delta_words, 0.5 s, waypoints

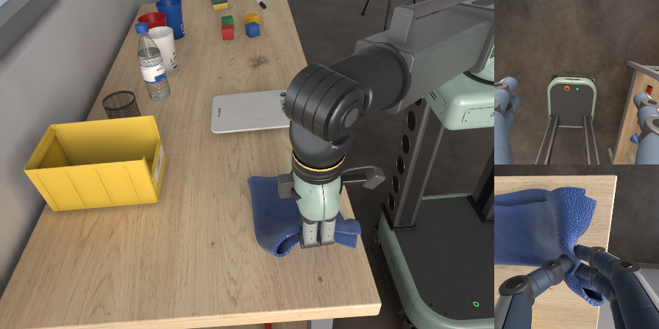R 53 456 347, -1 99 12, 10 12 -99, 0, tips 0 -13 145, 12 4 147, -12 4 147. L 671 386 225, 0 100 0, -100 0 -3, 126, tips 0 75 145, 12 -74 147, -12 -74 147. Camera 1486, -6 67 74, 100 9 0

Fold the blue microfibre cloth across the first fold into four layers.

R right 2 down 1 near 37 tipnear 3 close 1t500530482i500477486m500477487 L right 0
